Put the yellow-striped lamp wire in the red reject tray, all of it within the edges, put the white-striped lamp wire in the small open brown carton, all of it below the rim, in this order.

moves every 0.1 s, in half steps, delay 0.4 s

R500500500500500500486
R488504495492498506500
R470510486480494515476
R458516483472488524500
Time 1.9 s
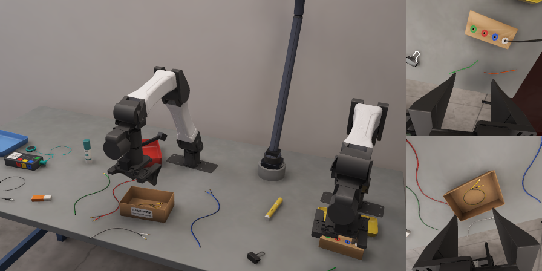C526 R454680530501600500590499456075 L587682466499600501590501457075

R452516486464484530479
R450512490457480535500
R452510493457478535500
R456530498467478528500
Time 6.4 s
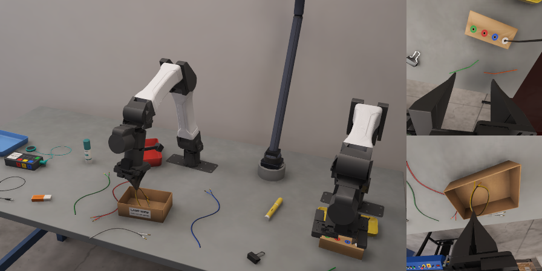C526 R448684530485597480593507463000 L587682466499600501590501457075

R504482682506552486500
R505500689508546485500
R506504679505542484500
R504502669503540485500
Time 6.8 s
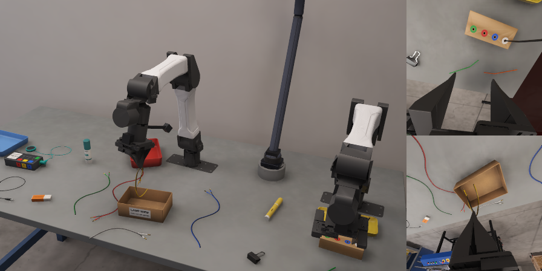C526 R450668540480596481582505442000 L587682466499600501590501457075

R502498665501538488500
R501496664501536488500
R502496661499534489500
R502496657498532487500
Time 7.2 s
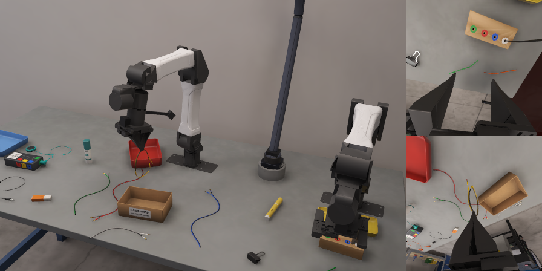C526 R448667562481597488568504426000 L587682466499600501590501457075

R500498648498528487500
R498500636498522487500
R495500617497510490500
R494500593
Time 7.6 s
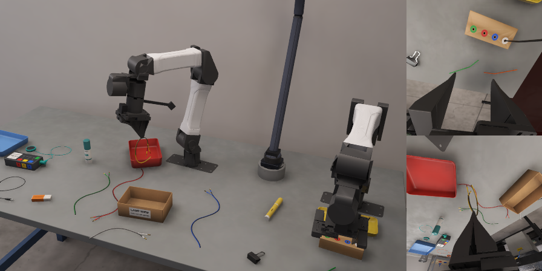C526 R445666584481598491549502413000 L587682466499600501590501457075

R495500561
R495498534
R496496513
hold
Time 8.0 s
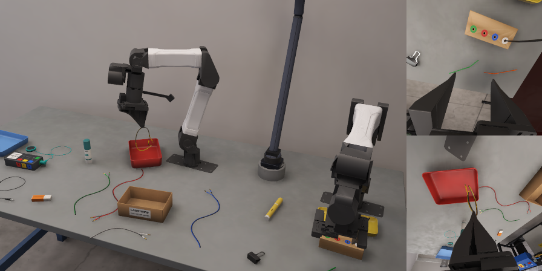C526 R444666605483598495532501405000 L587682466499600501590501457075

hold
hold
hold
hold
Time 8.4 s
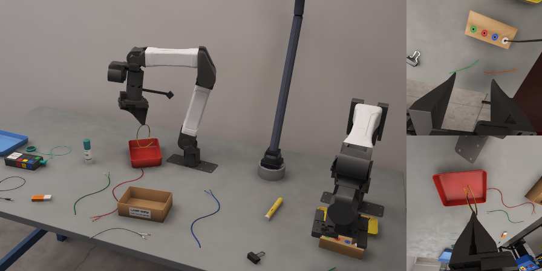C526 R443667610485599494535499406000 L587682466499600501590501457075

hold
hold
hold
hold
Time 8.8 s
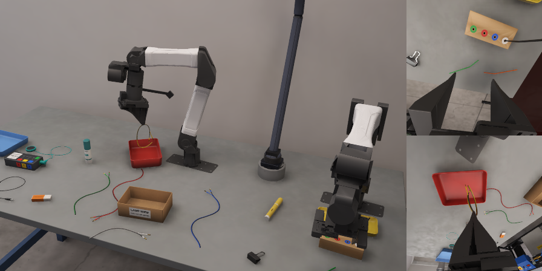C526 R443666609485599493537499407000 L587682466499600501590501457075

hold
hold
hold
hold
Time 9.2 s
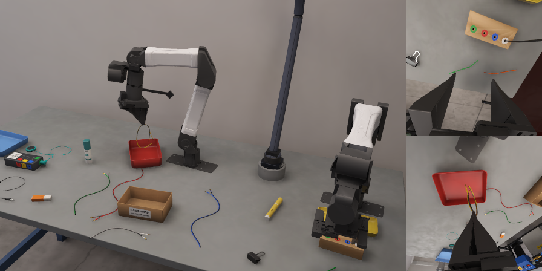C526 R443666609485599493537499407000 L587682466499600501590501457075

hold
R495506494499500507500
R491522491498500514500
R491550496499500516500
R495580503500500513500
R493600513498500505500
R486606525498500501500
R474598541
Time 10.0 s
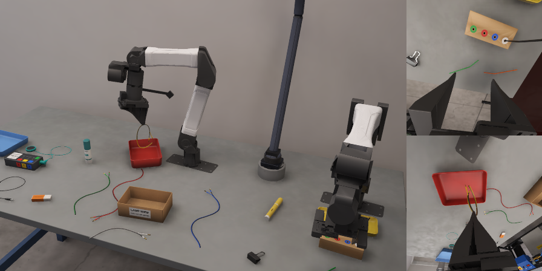C526 R443667609484598493537500407000 L587682466499600501590501457075

R465586554
R459578559
R458572562
R460570559
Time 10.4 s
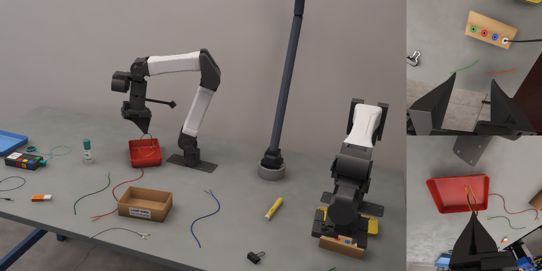C526 R445678610484599493537499407000 L587682466499600501590501457075

R466570556
R471570549
R476570541500492504500
R485570532499492503500
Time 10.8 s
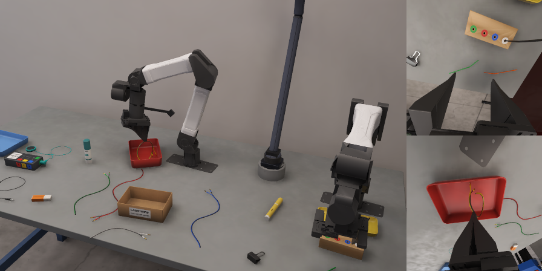C526 R443688618485599493534499406000 L587682466499600501590501457075

R494568523497494499500
R498556514
hold
hold
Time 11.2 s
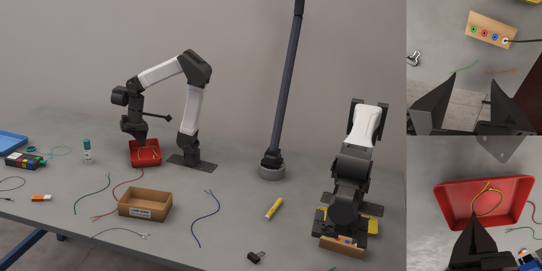C526 R440697625484599493535499406000 L587682466499600501590501457075

hold
hold
hold
hold
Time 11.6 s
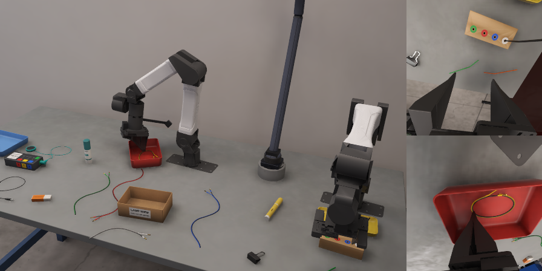C526 R440704627486599492536498407000 L587682466499600501590501457075

R502510499498498501516
hold
hold
hold
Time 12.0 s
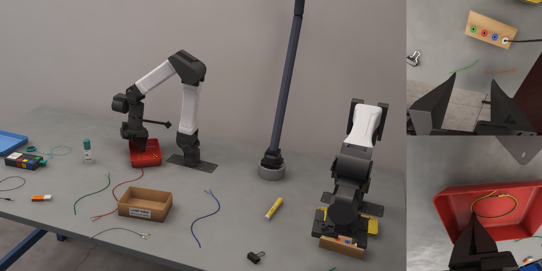C526 R439704628485599493537499407000 L587682466499600501590501457075

R504504498
R512470492498500496500
R520430483
R513394473502500499500
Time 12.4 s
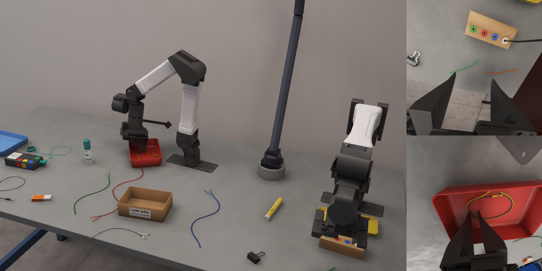C526 R439704628485599492537499407016 L587682466499600501590501457075

R497366463505500506500
R485374436507500510500
R486406402505500504503
R491450372501500497503
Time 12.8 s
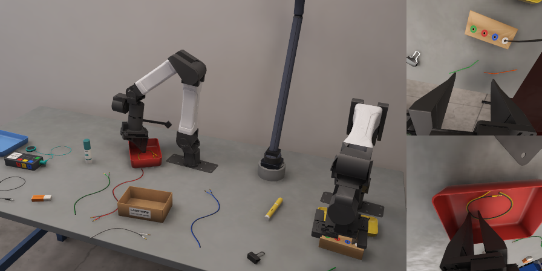C526 R440704627486599492537498407016 L587682466499600501590501457075

R492482353
R489498348499506494500
R484502346500510496500
R481504345501510497500
